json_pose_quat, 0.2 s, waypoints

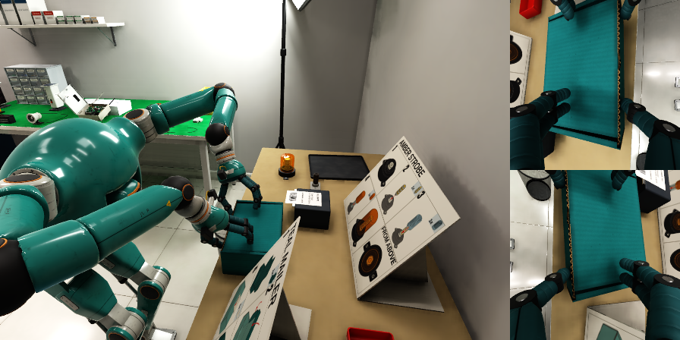R 513 -95 92, 37 40 -84, 91 4 42, 70, tips 0 -45 146, 12 43 147, -12 43 147. L 504 51 92, 40 -36 -85, -91 -4 -41, 71, tips 0 45 145, 12 -42 146, -12 -43 146. Base. Camera 691 -655 615, -18 86 -48, 98 19 -2
{"right": {"position": [0.513, -0.095, 0.092], "rotation": [0.008, 0.634, 0.720, 0.284], "gripper": 0.070, "thumb": [0.000, -0.045, 0.146], "index": [0.012, 0.043, 0.147], "middle": [-0.012, 0.043, 0.147]}, "left": {"position": [0.504, 0.051, 0.092], "rotation": [0.019, -0.665, 0.693, -0.278], "gripper": 0.071, "thumb": [0.000, 0.045, 0.145], "index": [0.012, -0.042, 0.146], "middle": [-0.012, -0.043, 0.146]}, "base": [0.000, 0.000, 0.000]}

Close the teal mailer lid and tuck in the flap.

{"right": {"position": [0.507, -0.095, 0.116], "rotation": [0.010, 0.637, 0.717, 0.284], "gripper": 0.052, "thumb": [0.000, -0.033, 0.146], "index": [0.012, 0.031, 0.147], "middle": [-0.012, 0.031, 0.147]}, "left": {"position": [0.499, 0.050, 0.116], "rotation": [0.016, -0.669, 0.689, -0.278], "gripper": 0.061, "thumb": [0.000, 0.044, 0.145], "index": [0.012, -0.030, 0.146], "middle": [-0.012, -0.031, 0.146]}}
